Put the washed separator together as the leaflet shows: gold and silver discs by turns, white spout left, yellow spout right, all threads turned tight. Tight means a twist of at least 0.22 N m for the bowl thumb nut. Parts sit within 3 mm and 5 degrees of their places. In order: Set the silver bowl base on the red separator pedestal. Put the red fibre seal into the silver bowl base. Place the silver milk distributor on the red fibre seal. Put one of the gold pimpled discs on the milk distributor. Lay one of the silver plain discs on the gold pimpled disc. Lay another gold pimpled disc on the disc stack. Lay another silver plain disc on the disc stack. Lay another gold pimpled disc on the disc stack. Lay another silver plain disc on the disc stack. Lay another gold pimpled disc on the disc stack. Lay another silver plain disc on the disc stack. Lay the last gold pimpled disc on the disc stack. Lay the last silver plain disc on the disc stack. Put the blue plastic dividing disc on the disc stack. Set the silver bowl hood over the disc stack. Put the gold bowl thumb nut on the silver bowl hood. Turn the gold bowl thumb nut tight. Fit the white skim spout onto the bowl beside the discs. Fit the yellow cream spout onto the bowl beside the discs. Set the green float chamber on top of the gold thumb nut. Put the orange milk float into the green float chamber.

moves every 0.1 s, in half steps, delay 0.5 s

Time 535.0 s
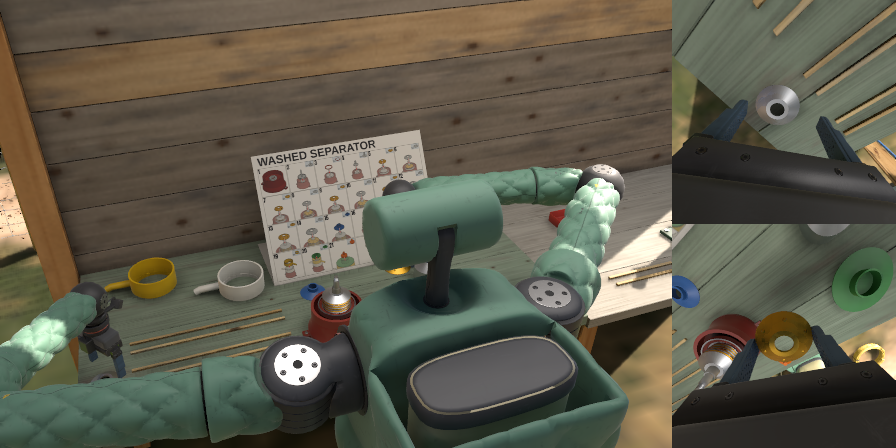C533 R535756594500600500600500499075e659696596 L351789533500600500584500445097e352700410

R427496473499498502500e414504521
R446512477e433512515 L504494499
R465526486
R486530493
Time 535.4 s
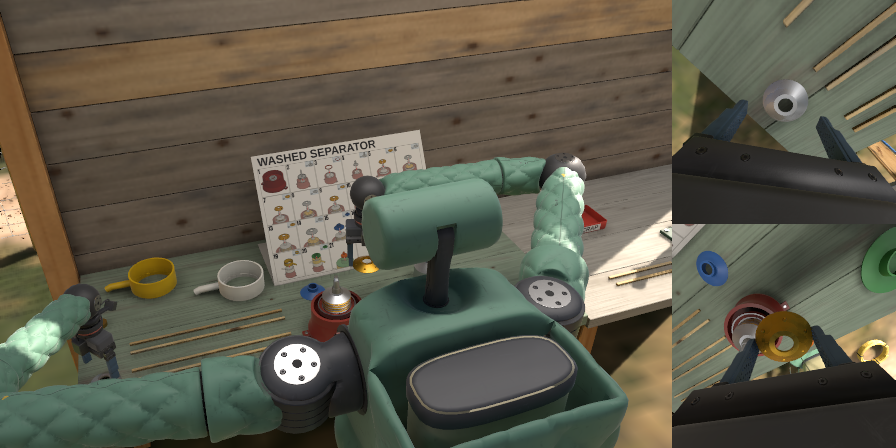C533 R514750587500600500600500501075e636692604 L349790532500600500583500445097e352700410

R497526497
R503514497
hold
hold
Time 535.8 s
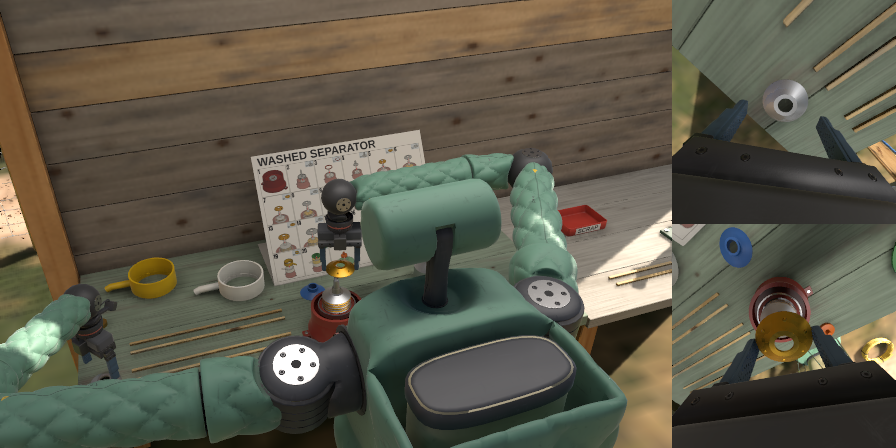C533 R498752581500600500600500503075e622693607 L349790532499600500583500445097e352700410

hold
hold
hold
hold
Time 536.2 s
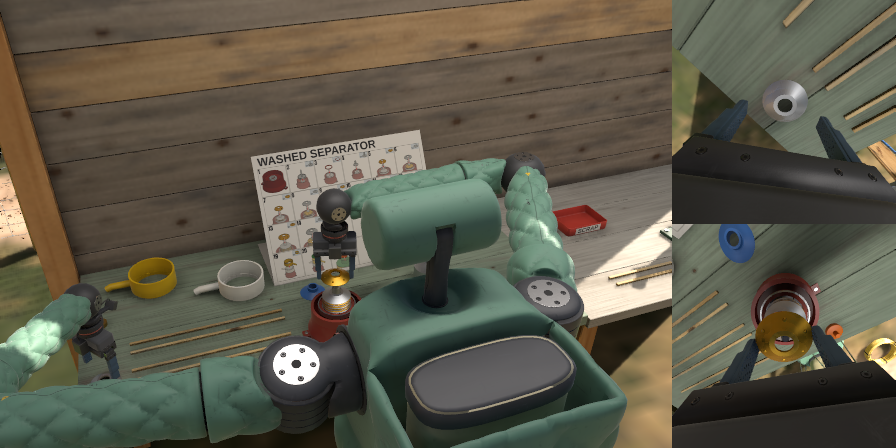C533 R498756581500600500600500503075e621695608 L350789532499600500583500445097e352700410

R504498499 L504496499
R506498500 L506496500
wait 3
R502508501
R502518501
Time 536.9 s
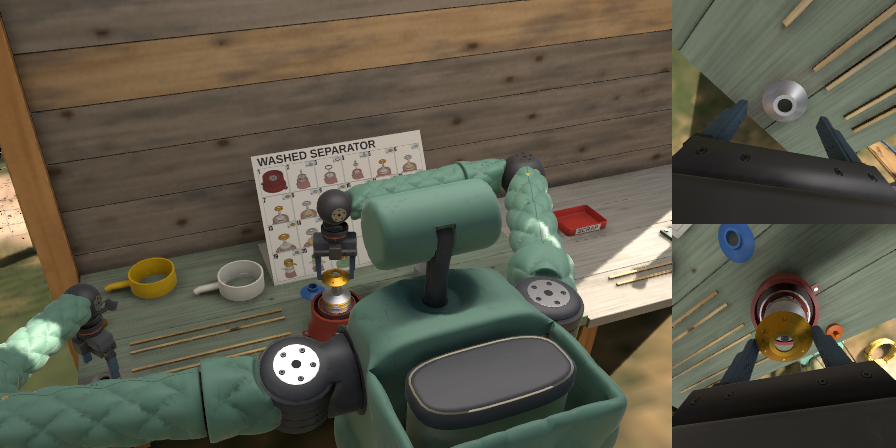C533 R498756581500600500600500503075e622695608 L350790532499600500584500445097e352700410

R503528499
R503536499
R503540499
R503536499
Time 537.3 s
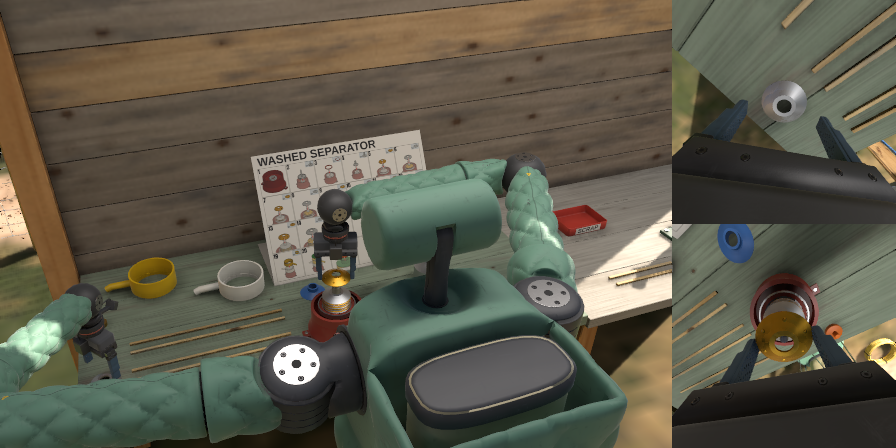C533 R498757581500600500600500503075e622696608 L350790532499600500583500445097e352700410

R503530499 L503494499
R503522499
R503512499
hold
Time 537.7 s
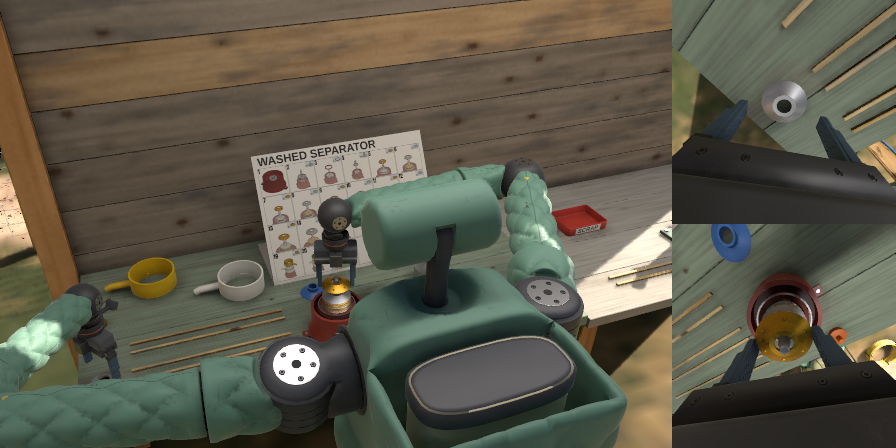C533 R498765582500600500600500503075e622700608 L350790532499600500583500445097e352700410

hold
hold
R503496499500500500519 L501516498
L501534496
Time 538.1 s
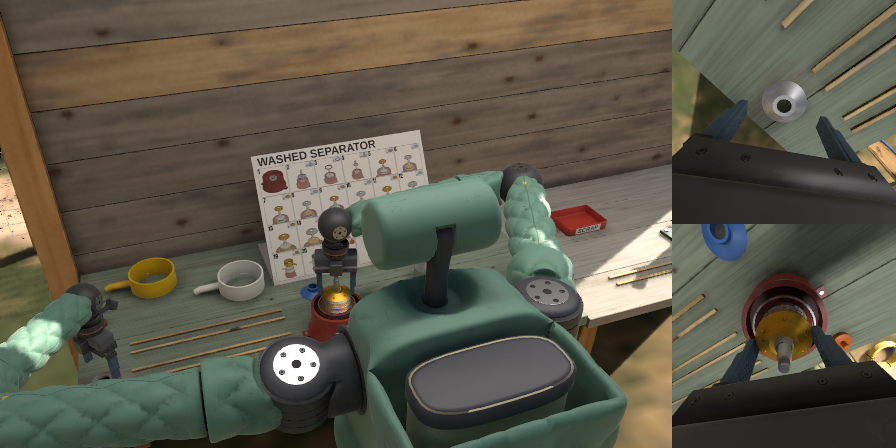C533 R498770582500600500600500503075e622703608 L350789532499600500583500445097e352700410

L501542496
L503540499
L503532497
R503494499 L503522497
R503472497e493484502 L501512496
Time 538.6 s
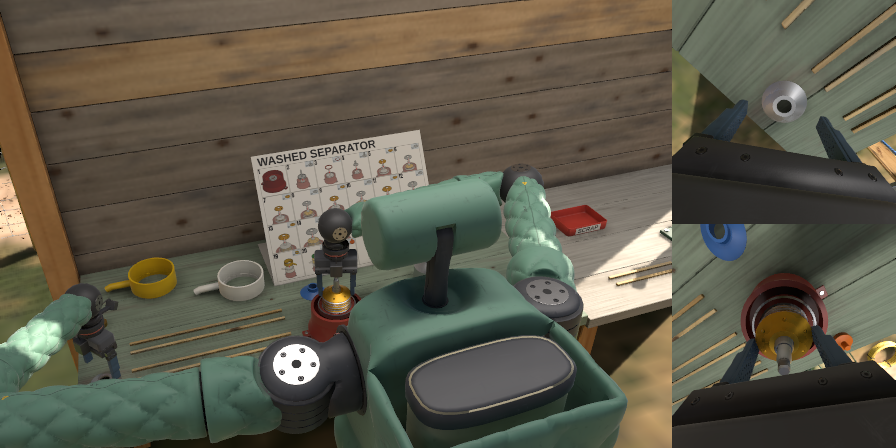C533 R498770582500600500600500503094e622703608 L350793532499600500583500445097e351701411

R506450502 L503502499502500501469
R521450526 L503502499502500501500
R537468553
R550496575
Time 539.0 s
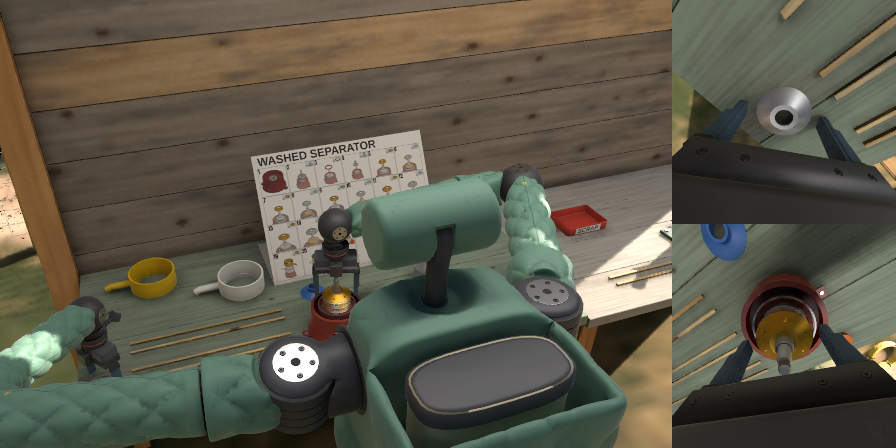C533 R498770582500600500600500503094e622703608 L350800532499600500583500445097e351701413

R556518583500500500464
R556532583
R555536580e544514488
R554538578 L501502498
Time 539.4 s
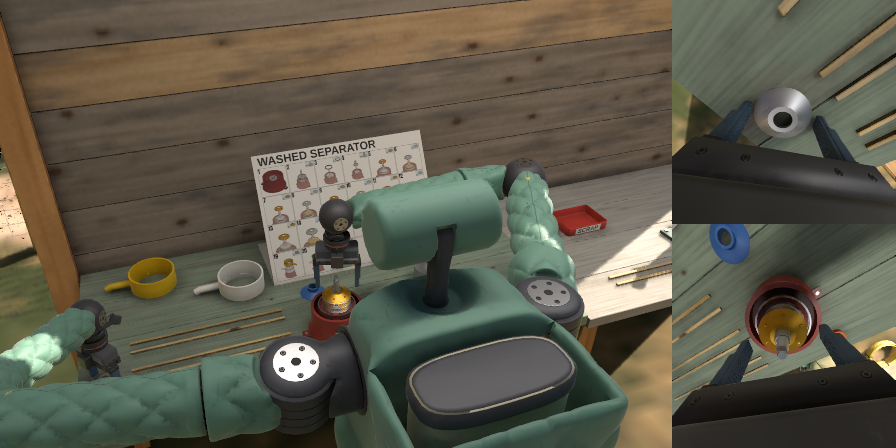C533 R501762585500600500600500503094e627698607 L350801532500600500583500445077e351701413

R553538578 L501498498
R555540580 L504480499
R555540580 L514456503e499490508
R554538578 L540434512500496500500e499486515
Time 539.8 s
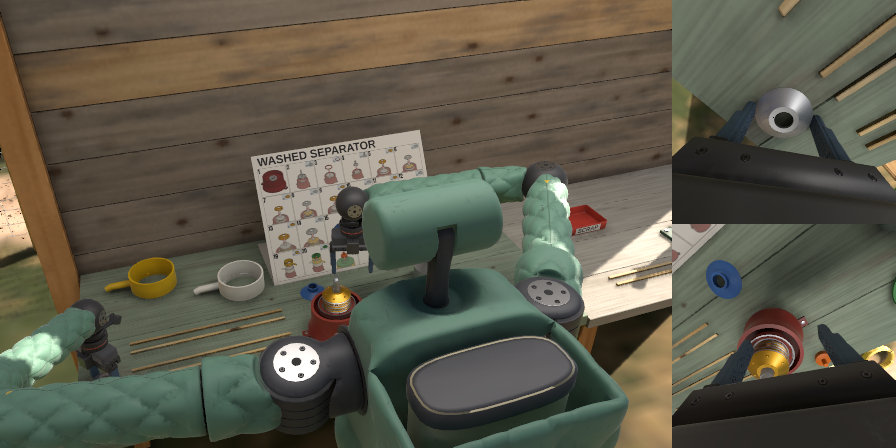C533 R512766603500600500600500503068e639701604 L350801532500600500583500445077e351702413

R553536573502500501500 L567430519500492500500e497486527
R549534566 L588438526500492500500e497484539
R540528556 L595448531500492500500
R528520541 L595456531500490500500
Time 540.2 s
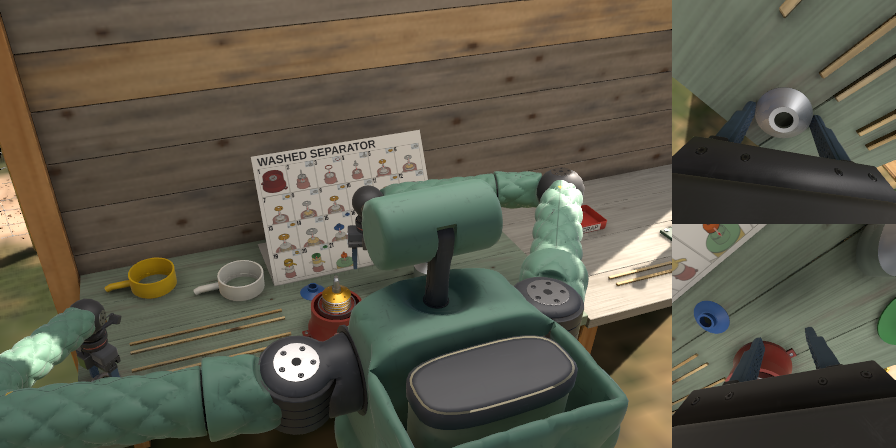C533 R523775620500600499600500503058e648705600 L350799532500600500583500445077e351701412

R519514530 L601460533500490500500
R512506515 L601464531499490497500
L603464532499490497500e496474579
L603466532500490500500e497470582
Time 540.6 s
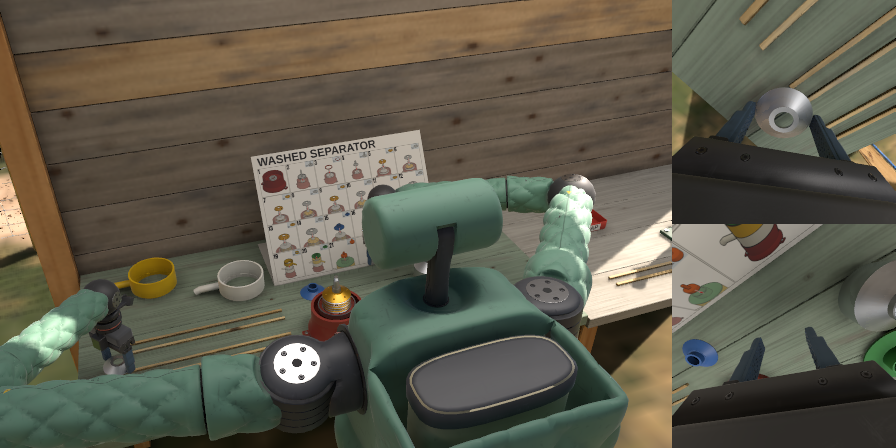C533 R534784636499600500600501503058e654708598 L367785538499600500587501450077e351698416

L603464533500490500500e500470587
L603466533501490498500e504472592
L603466533501490498500e507474596
L603466533500490500500e510472599
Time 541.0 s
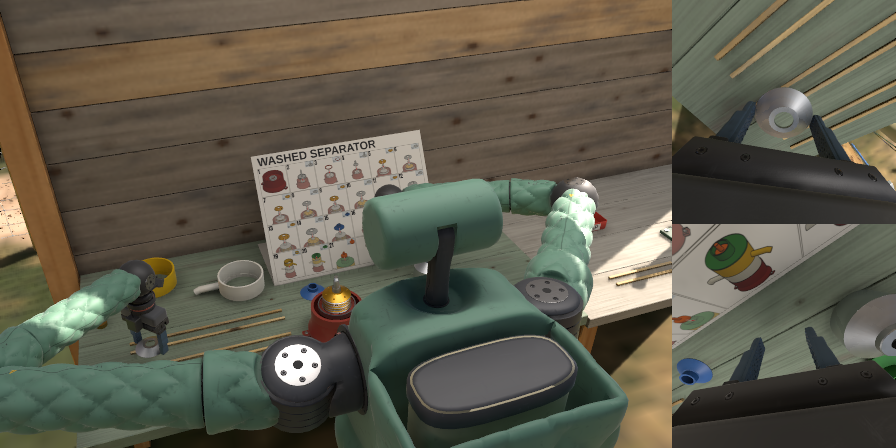C533 R537786641500600500600500503058e654709598 L385778544500600500590500456077e350694427

L601466531500490500500e514472600
L603466532500490500500e518470601
L601466531501490498500e525470604
L601466531501490498500e528474603
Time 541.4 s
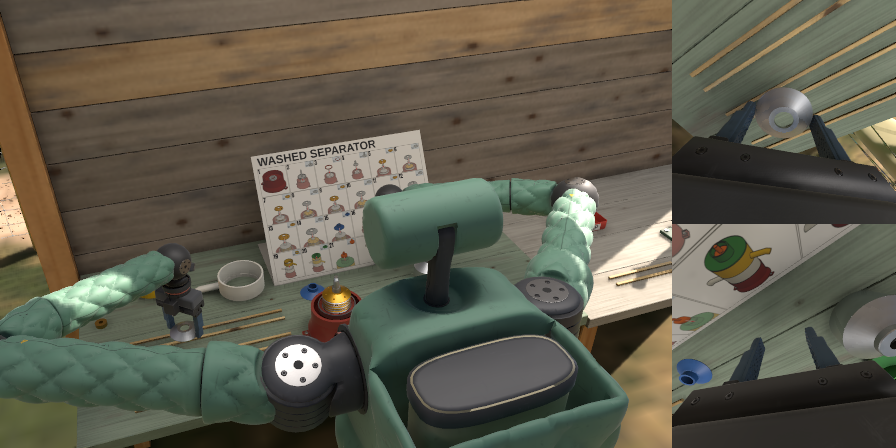C533 R537786641500600500600500503058e654708598 L407772551500600500593500463077e350688444

L601466533500490500500e533474607
L601466531500490500500e541472609
L601466531500490500500e543470604
L601466533501490498500e548472601
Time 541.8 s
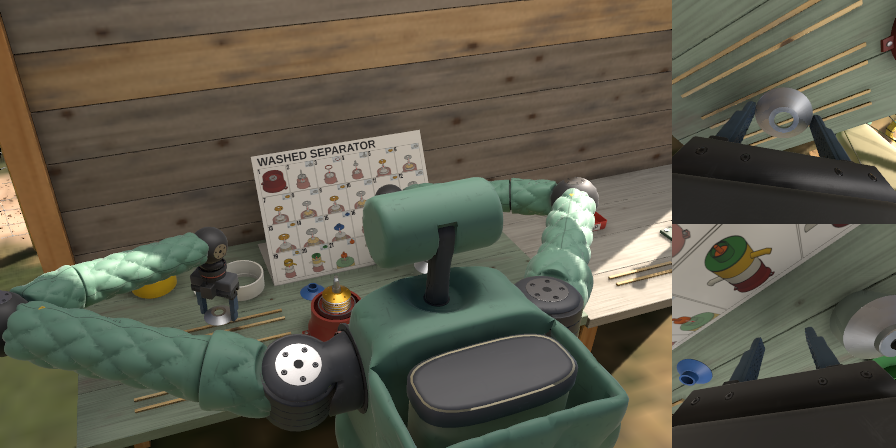C533 R537786641500600500600500503058e654709598 L431764559499600500596500471077e354682463

L601466533501490498500e552474601
L601468531500490500500e556476600
L601468531502490501500e560478597
L601472531502490501500e563482594
